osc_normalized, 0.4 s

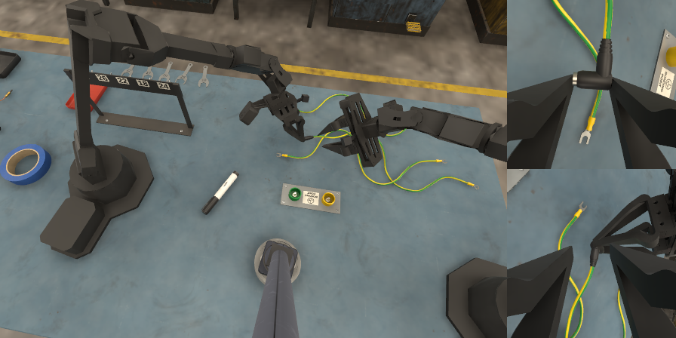R 285 -25 123, 9 65 -75, 51 62 60, 27. L 324 39 53, -23 -55 -80, -80 -36 48, 26. Camera -100 21 648, 43 15 -89, 32 -95 0

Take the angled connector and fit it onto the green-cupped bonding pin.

[0.041, 0.061, -0.104, -0.011, -0.004, -0.007, 0.18, -0.096, -0.009, 0.055, -0.151, 0.300, 0.283, 0.51]
